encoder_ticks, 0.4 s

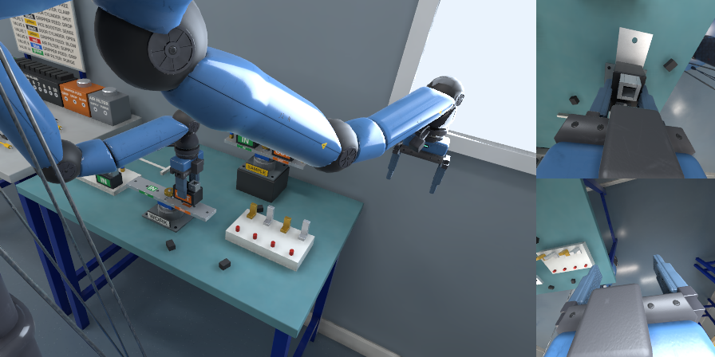R joints 28 51 56 0 -107 -29, 625 -511 319, 0 0 -100, 0 -100 0, 94. L joints -20 11 89 0 -100 -70, 482 71 129, 0 0 -100, -100 0 0, 46. Torso joints 837. Base. Camera -227 -509 779, 76 35 -55, 47 -88 10
2372,2630,2688,2048,826,1724,94,1822,2176,3060,2047,908,1250,46,837,0,0,2048

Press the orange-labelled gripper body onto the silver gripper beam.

2372,2629,2690,2048,825,1723,94,1816,2172,3066,2047,907,1262,36,837,0,0,2048
